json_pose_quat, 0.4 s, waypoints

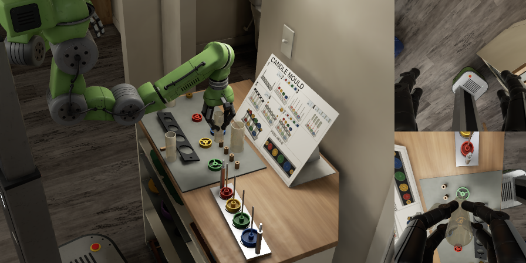R 493 -289 202, 3 -1 -100, -97 26 -3, 3, tips 19 -9 146, 18 10 146, -18 10 146, -18 -12 146. L 363 479 249, 0 0 -100, 61 -79 0, 126, tips 18 74 147, 18 -74 147, -18 -74 147, -18 74 147. Base. Camera -302 -1359 1200, 44 66 -61, 83 -55 0
{"right": {"position": [0.493, -0.289, 0.202], "rotation": [0.010, -0.609, 0.793, -0.015], "gripper": 0.003, "thumb": [0.019, -0.009, 0.146], "index": [0.018, 0.010, 0.146], "middle": [-0.018, 0.010, 0.146], "ring": [-0.018, -0.012, 0.146]}, "left": {"position": [0.363, 0.479, 0.249], "rotation": [0.001, 0.946, 0.323, -0.003], "gripper": 0.126, "thumb": [0.018, 0.074, 0.147], "index": [0.018, -0.074, 0.147], "middle": [-0.018, -0.074, 0.147], "ring": [-0.018, 0.074, 0.147]}, "base": [0.000, 0.000, 0.000]}

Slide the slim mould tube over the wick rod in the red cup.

{"right": {"position": [0.437, -0.423, 0.237], "rotation": [0.005, -0.609, 0.793, -0.022], "gripper": 0.000, "thumb": [0.019, -0.001, 0.143], "index": [0.018, -0.002, 0.141], "middle": [-0.018, -0.002, 0.141], "ring": [-0.018, 0.000, 0.142]}, "left": {"rotation": [0.000, 0.946, 0.323, -0.002]}}
